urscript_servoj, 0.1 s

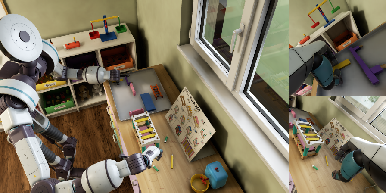R joints 64 51 -31 88 88 -69 -38, 777 -334 274, 8 13 -99, 56 81 15, 40, tips 22 28 153, 33 88 154, 9 88 154. L joints 9 35 5 108 -10 -112 105, 418 606 5, -4 16 -99, 33 -93 -17, 6, tips 24 -38 133, 27 -76 135, 9 -55 93. Torso joints 495. Base. Camera 843 -1106 1564, -8 70 -71, 100 6 -5
servoj([1.1150, 0.8854, -0.5388, 1.5318, 1.5423, -1.2086, -0.6717]) # right
rq_move(170) # right
set_thumb([0.022, 0.028, 0.153]) # right
set_index([0.033, 0.088, 0.154]) # right
set_middle([0.009, 0.088, 0.154]) # right
servoj([0.1490, 0.6076, 0.0805, 1.8908, -0.1746, -1.9541, 1.8343]) # left
rq_move(241) # left
set_thumb([0.024, -0.038, 0.133]) # left
set_index([0.027, -0.076, 0.135]) # left
set_middle([0.009, -0.055, 0.093]) # left
set_torso([0.495])
set_base([0.000, 0.000, 0.0000])

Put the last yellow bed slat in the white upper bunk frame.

servoj([1.1163, 0.8848, -0.5393, 1.5316, 1.5416, -1.2091, -0.6710]) # right
rq_move(169) # right
set_thumb([0.021, 0.028, 0.153]) # right
servoj([0.1496, 0.6072, 0.0768, 1.8870, -0.1773, -1.9522, 1.8356]) # left
rq_move(255) # left
set_thumb([0.025, -0.041, 0.131]) # left
set_index([0.028, -0.071, 0.133]) # left
set_middle([0.009, -0.054, 0.089]) # left
set_base([0.000, 0.000, -0.0002])
